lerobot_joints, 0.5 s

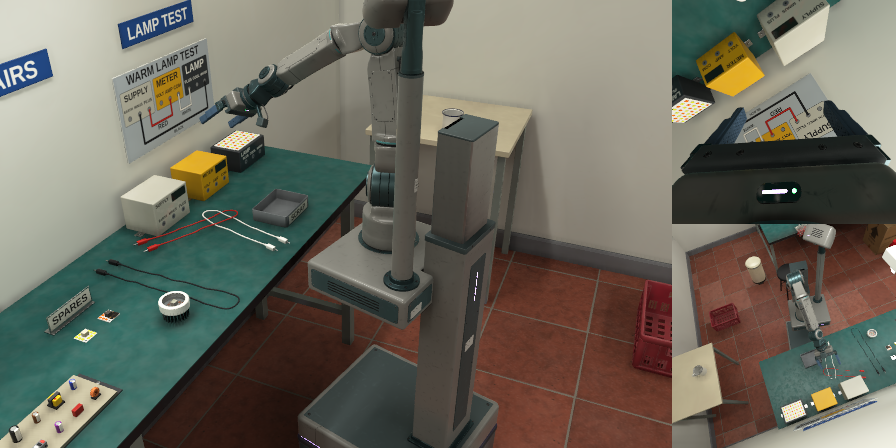R joints 62 10 70 120 48 7 -33, 600 81 304, 75 29 -60, -3 91 41, 110. Torso joints 475. Base. Camera -755 1288 1008, 53 -68 -51, -80 -61 -1
{"j1.pos": 62.0, "j2.pos": 9.8, "j3.pos": 69.9, "j4.pos": 120.3, "j5.pos": 47.9, "j6.pos": 7.3, "j7.pos": -32.6, "grip.pos": 100, "t1.pos": 475.4, "forward.pos": 0.0, "left.pos": 0.0, "turn_left.pos": 0.0}

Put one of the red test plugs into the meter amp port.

{"j1.pos": 41.5, "j2.pos": 25.8, "j3.pos": 69.6, "j4.pos": 116.2, "j5.pos": 65.9, "j6.pos": -25.2, "j7.pos": -16.5, "grip.pos": 100, "t1.pos": 475.3, "forward.pos": 0.0, "left.pos": 0.0, "turn_left.pos": 0.0}
